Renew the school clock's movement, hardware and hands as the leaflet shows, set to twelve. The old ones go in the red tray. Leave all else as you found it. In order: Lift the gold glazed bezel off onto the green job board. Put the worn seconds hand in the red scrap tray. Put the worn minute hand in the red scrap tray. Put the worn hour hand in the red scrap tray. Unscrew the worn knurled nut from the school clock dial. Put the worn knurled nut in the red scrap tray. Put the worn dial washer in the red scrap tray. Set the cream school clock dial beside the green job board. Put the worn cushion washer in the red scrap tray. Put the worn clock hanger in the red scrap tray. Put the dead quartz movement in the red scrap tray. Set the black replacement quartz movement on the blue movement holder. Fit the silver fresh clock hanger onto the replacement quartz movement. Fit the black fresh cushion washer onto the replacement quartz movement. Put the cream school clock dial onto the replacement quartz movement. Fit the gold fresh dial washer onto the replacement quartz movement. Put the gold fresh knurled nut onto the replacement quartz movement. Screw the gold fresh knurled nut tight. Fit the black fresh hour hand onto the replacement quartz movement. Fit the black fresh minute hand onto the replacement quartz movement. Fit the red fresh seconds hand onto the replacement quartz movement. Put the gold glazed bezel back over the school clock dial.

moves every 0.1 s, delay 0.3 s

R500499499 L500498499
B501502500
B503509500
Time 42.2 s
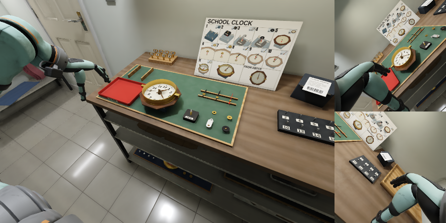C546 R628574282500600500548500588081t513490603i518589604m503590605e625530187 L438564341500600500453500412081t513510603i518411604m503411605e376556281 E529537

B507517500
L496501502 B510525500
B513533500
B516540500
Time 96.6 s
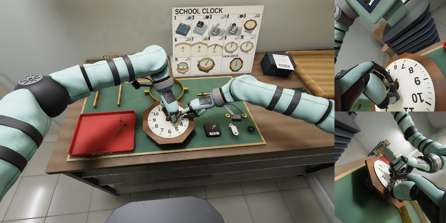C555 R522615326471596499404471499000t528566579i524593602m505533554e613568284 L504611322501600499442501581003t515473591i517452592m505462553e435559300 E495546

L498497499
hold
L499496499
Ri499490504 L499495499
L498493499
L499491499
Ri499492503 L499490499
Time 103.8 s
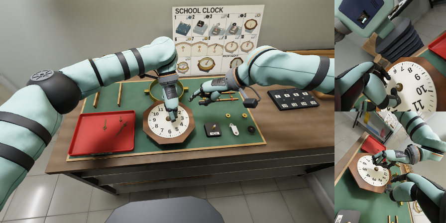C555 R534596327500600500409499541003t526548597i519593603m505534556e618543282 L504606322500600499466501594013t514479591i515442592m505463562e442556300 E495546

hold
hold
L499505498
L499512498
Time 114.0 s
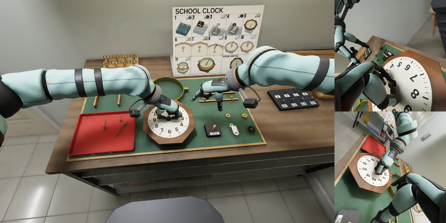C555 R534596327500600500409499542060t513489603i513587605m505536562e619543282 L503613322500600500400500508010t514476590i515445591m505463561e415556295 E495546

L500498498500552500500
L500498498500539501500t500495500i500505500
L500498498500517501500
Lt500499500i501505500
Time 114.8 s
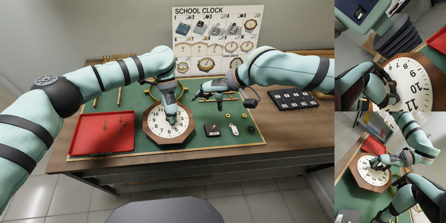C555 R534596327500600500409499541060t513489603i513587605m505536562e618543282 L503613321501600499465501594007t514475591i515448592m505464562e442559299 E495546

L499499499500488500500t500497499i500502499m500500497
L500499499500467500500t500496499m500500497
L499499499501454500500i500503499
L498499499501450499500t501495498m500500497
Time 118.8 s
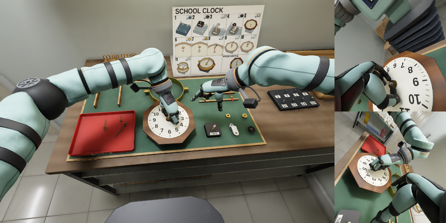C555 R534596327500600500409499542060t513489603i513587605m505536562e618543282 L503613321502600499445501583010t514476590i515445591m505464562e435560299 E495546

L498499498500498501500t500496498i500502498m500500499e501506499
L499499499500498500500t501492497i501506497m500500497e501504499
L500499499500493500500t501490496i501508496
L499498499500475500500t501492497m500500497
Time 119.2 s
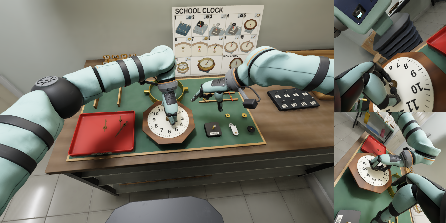C555 R534596327500600500409499541060t513489603i513587605m505536562e618543282 L503613321501600499464501593008t514476591i515449592m506464562e442560299 E495546

L499499499500457500500t501490496m500500497
L498499500500450500500i502508496
L498499500500449499500m500500497
L499499499501449499500
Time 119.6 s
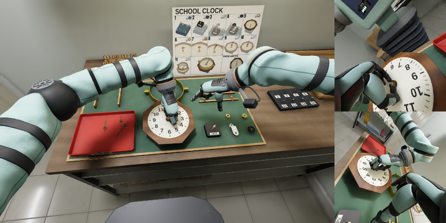C555 R534596327499600500409499541060t513489603i513587605m505536562e618543282 L503613321500600499448501585006t515475590i515449591m506463559e437562299 E495546

L499499499501449499500
L498500499500449499500m500500498
L498500498500449499500
L499500498500450499500
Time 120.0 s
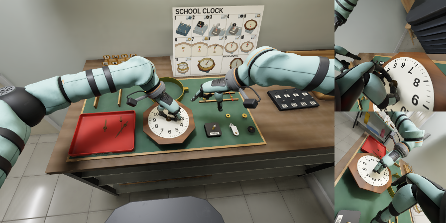C555 R534596327500600500409499541060t513489603i513587605m505536562e619543282 L504612322500600500403500525006t514475590i516449591m506463556e419563295 E495546

L499500498500450499500m500499498
L499499498501449499500
L500499498501448499500
L500499499501449500500
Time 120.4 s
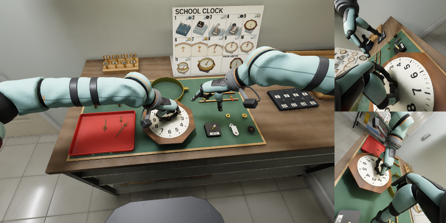C555 R534596327500600500409499541060t513489603i513587605m505536562e619543282 L503613323500600500413500450006t514475590i516449591m506463554e412557294 E495546

L500499499501449500500
L500499499501449501500e546490511
L501499499501454501500t502493497i500506497
L501499499501474501500t501498499i500502499
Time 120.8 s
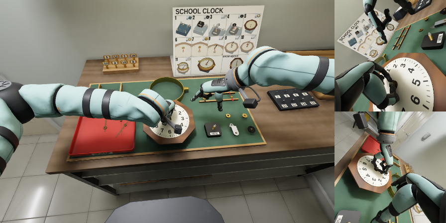C555 R534596327500600500409500541060t513489603i513587605m505536562e619543282 L502613322501600500473500404006t514474590i516449591m506462552e421560297 E495546

Lt500501500i500499500
L500499500500501501500t500502500
L499499500500507501500t500503500i500498500
L499499500500525500500i500498500
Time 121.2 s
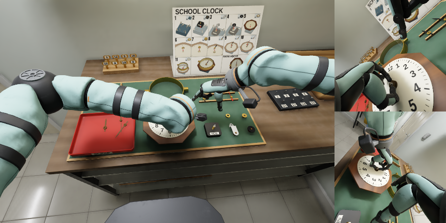C555 R534596327500600500409499541060t513489603i513587605m505536562e618543283 L502613322500600501533501406007t513475590i515449591m506462552e436556300 E495546

L500499500500542500500
L499499499500550500500i500498500m500500501e458512489
L498499499500551500500t501499500m500501502
L499499500500552500500
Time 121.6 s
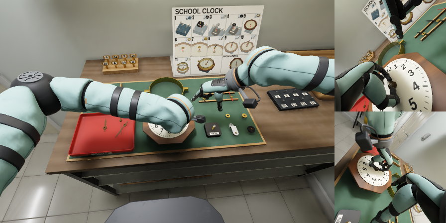C555 R534596327499600500409499541060t513489603i513587605m505536562e618543282 L502613322500600500517500401010t513477590i516447591m506462552e432558299 E495546

L501498500500552499500m500501505
L501499499500552499500i499499500m500500505
L500498499500551499500m500500505
L500498500499551499500i499500500
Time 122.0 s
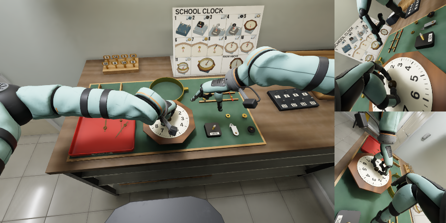C555 R534596327500600500409499541060t513489603i513587605m505536562e619543282 L503613322499600500443500418010t514477590i516445591m506463554e416561295 E495546

L501497500499551499500
L501497499499551499500
L501498498499552499500
L501498497499552500500
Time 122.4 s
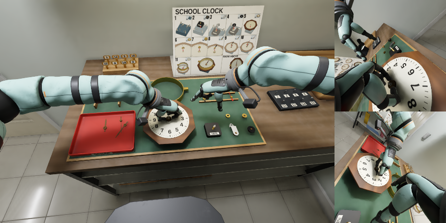C555 R534596327500600500409499542060t513489603i513587605m505536562e619543282 L503613322499600501402500481010t514477590i515445591m506464560e413557294 E495546

L500498497499551500500m500500501
L500498497500551500500
L500498498500547500500t500497500i500503500m500500502
L500498498500527501500t500499500i500504500
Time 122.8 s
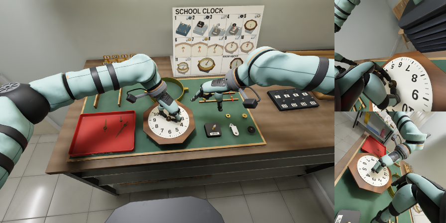C555 R534596327500600500409500542060t513489603i513587605m505536562e619543282 L504613322501600500417500556010t514477590i515445591m506464560e425562297 E495546

Lt500501500i500505500
Lt500501500i500503500
Lt500497499i500502499
L499498499t501494498i501503497m500500497
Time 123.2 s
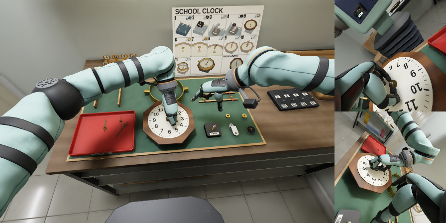C555 R534596327500600500409499542060t513489603i513587605m505536562e618543282 L503613321501600499464501593008t514476590i515447591m506464562e442561299 E495546

hold
L499499499500495500500t501494498i501504498
L499499499500476500500m500500497
L499499499500457500500
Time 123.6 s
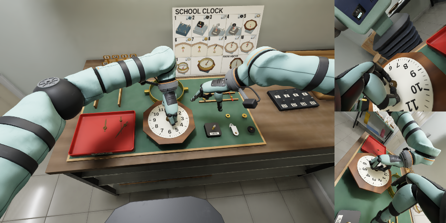C555 R534596327500600500409499541060t513489603i513587605m505536562e618543282 L504613321500600499465501594007t514475590i515449591m506464561e443561299 E495546

L498499500500450499500t501494498i501505499m500500497e453505494
L498499499501449499500t501493497i501506498m500500497
L498499499501448499500t502492497
L498499499500448499500t502491496i501508496m500500498
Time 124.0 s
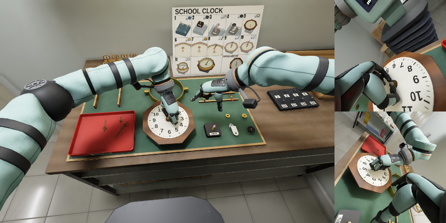C555 R534596327499600500409499541060t513489603i513587605m505536562e618543282 L504613322500600499435500576006t514475590i515449590m506464557e433562298 E495546

L498500499500448499500m500499498
L498500498501449499500
L498500498500450499500
L499499498500451499500
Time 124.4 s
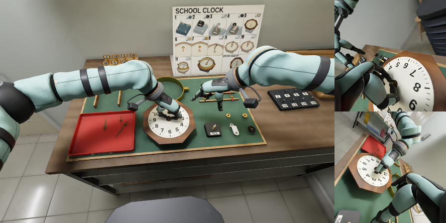C555 R534596327500600500409499541060t513489603i513587605m505536562e619543282 L503612322500600500400500508006t514475590i516449591m506463555e416559295 E495546

L499499498501450499500
L500499498502449499500
L500499498501448499500
L500499499501448500500
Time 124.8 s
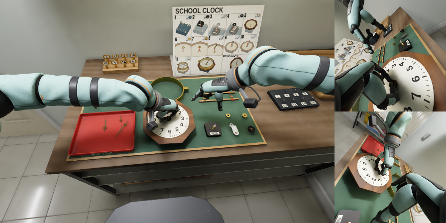C555 R534596327500600500409499541060t513489603i513587605m505536562e619543282 L502612322500600500423499437006t514474590i515449591m506463553e413554295 E495546

L500499499501449501500
L501499499501453501500t501493497i501506497
L501498499501471501500t500498499i500502499
Lt501501500i500499500
